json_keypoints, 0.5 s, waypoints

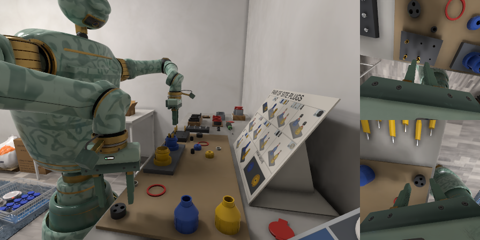R 369 -303 49, 1 0 -100, -94 -34 -1, 49. L 381 244 94, 0 0 -100, -2 -100 0, 20. Camera 572 -614 303, -19 96 -22, 98 19 -1
{"right": {"points": [367.8, -302.6, 168.9, 400.8, -290.9, 49.2, 336.3, -314.1, 48.7]}, "left": {"points": [380.5, 244.5, 213.9, 380.4, 224.0, 93.9, 381.2, 263.9, 93.8]}}

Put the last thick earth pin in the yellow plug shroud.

{"right": {"points": [368.2, -303.4, 168.4, 401.2, -291.7, 48.6, 336.6, -314.9, 48.1]}, "left": {"points": [379.4, 248.0, 209.8, 379.5, 228.0, 89.8, 379.8, 268.0, 89.9]}}
